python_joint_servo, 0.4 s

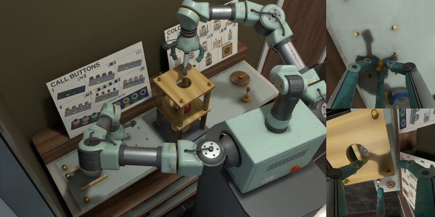R joints 121 -2 -98 70 -94 113 -115, 469 85 373, -1 1 -100, 85 -52 -2, 92, tips 0 -54 146, 47 26 146, -47 27 146. L joints 94 67 -119 101 -116 76 -136, 433 430 31, 0 0 -100, -86 -52 0, 15, tips 0 15 145, 13 -8 145, -13 -8 146. Torso joints 331. Base. Camera -392 571 1345, 56 -25 -79, -41 -91 0
right.servo_j([2.118, -0.036, -1.702, 1.224, -1.642, 1.977, -2.004])
right.gripper.move(0.092)
right.move_thumb(0.000, -0.054, 0.146)
right.move_index(0.047, 0.026, 0.146)
right.move_middle(-0.047, 0.027, 0.146)
left.servo_j([1.632, 1.177, -2.072, 1.769, -2.021, 1.333, -2.368])
left.gripper.move(0.015)
left.move_thumb(0.000, 0.015, 0.145)
left.move_index(0.013, -0.008, 0.145)
left.move_middle(-0.013, -0.008, 0.146)
torso.move(0.331)
base.move(0.000, 0.000, 0.000)

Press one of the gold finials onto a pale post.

right.servo_j([2.154, 0.011, -1.702, 1.254, -1.632, 2.006, -2.028])
right.gripper.move(0.070)
right.move_thumb(0.000, -0.042, 0.146)
right.move_index(0.036, 0.020, 0.146)
right.move_middle(-0.036, 0.021, 0.146)
left.servo_j([1.706, 1.200, -2.068, 1.804, -2.023, 1.418, -2.401])
left.gripper.move(0.020)
left.move_thumb(0.000, -0.010, 0.129)
left.move_index(-0.019, 0.011, 0.118)
left.move_middle(0.019, 0.011, 0.119)
